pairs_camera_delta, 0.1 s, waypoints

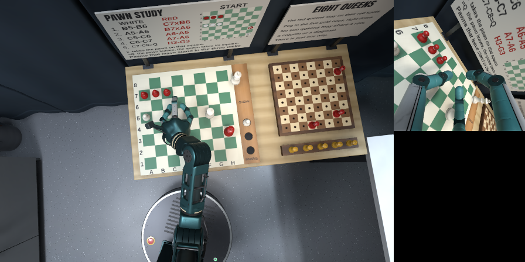R -73 -91 916, -6 -79 60, 85 -36 -39, 31, tips 0 -24 152, 21 12 152, -21 12 152. Base. Camera 1015, 0 -12 -99

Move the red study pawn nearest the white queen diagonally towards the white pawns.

position x=-37 y=-24 z=+42 rotation rx=-2.0 ry=-0.2 rz=-0.4 grip=-1 index index_x=+0 index_y=+0 index_z=+0 middle middle_x=+0 middle_y=+0 middle_z=+0 | base forward=+0 left=+0 turn_left=+0.0
